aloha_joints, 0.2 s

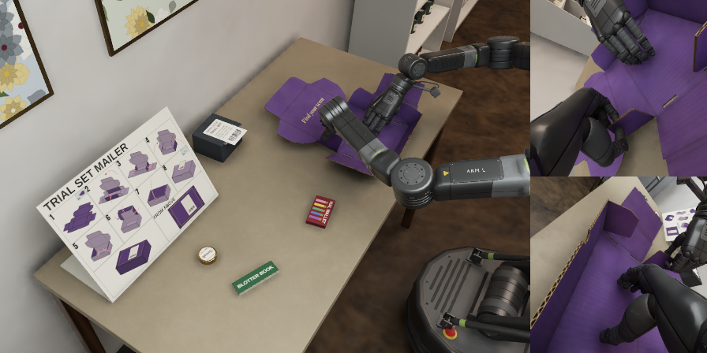R joints 69 28 -73 82 84 -55 -42, 540 -34 17, 16 0 -99, 11 99 2, 82, tips 15 -2 124, 21 95 125, 4 94 125, -12 95 122, -28 96 107. L joints 75 27 -68 60 93 -57 -72, 652 128 55, 35 2 -94, -7 100 0, 0, tips 17 -35 107, 19 -52 108, 7 -43 74, -10 -40 66, -21 -39 60. Torso joints 243. Base. Camera 170 1196 1089, 38 -57 -73, -83 -55 0
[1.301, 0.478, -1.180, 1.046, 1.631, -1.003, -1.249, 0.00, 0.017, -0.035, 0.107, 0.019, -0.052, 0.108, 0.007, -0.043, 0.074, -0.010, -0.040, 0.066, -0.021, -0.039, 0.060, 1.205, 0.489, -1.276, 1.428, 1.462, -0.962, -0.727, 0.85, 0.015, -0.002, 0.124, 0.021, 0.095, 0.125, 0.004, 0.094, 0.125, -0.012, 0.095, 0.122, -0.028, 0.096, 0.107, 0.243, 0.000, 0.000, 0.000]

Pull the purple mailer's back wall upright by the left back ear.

[1.299, 0.502, -1.184, 1.107, 1.616, -1.001, -1.204, 0.00, 0.017, -0.036, 0.105, 0.019, -0.050, 0.106, 0.007, -0.043, 0.074, -0.010, -0.040, 0.067, -0.021, -0.040, 0.059, 1.182, 0.491, -1.274, 1.412, 1.472, -0.941, -0.756, 0.70, 0.017, 0.009, 0.125, 0.020, 0.093, 0.126, 0.004, 0.094, 0.125, -0.012, 0.095, 0.122, -0.028, 0.096, 0.107, 0.242, 0.000, 0.000, 0.000]
